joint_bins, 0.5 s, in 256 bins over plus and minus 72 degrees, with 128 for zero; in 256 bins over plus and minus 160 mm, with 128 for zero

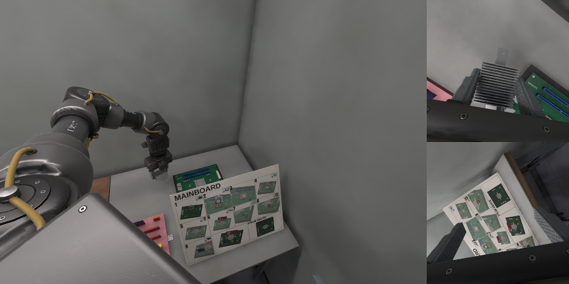R joints -23 34 -34 132 0 -34 -65, 327 -127 980, 67 53 -51, -51 -16 -84, 110. L joints 75 60 -115 81 -58 -7 7, 419 564 908, -9 14 -99, 96 -26 -12, 55. Torso joints 924. Base. Head 34 43. Camera 118 48 1624, 60 41 -69, 57 -82 0

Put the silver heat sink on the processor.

128 128 128 128 128 128 128 255 133 129 119 139 158 131 55 105 128 128 128 128 128 128
